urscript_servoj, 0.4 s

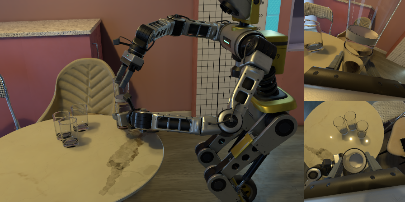R joints 103 -16 -97 49 -98 68 -130, 570 169 923, 51 18 -84, 33 -94 0, 63. L joints 31 32 -21 73 107 -61 105, 569 161 784, 40 -88 -25, -91 -41 0, 60. Torso joints 281. Camera 499 1330 1287, -4 -93 -36, -100 5 -3
servoj([1.7942, -0.2820, -1.6979, 0.8608, -1.7107, 1.1813, -2.2693]) # right
rq_move(109) # right
servoj([0.5458, 0.5527, -0.3632, 1.2779, 1.8655, -1.0621, 1.8397]) # left
rq_move(116) # left
set_torso([0.281])

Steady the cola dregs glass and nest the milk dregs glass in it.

servoj([1.7925, -0.2706, -1.7013, 0.8804, -1.7151, 1.1779, -2.2599]) # right
rq_move(132) # right
servoj([0.5453, 0.5540, -0.3631, 1.2790, 1.8651, -1.0620, 1.8400]) # left
rq_move(135) # left
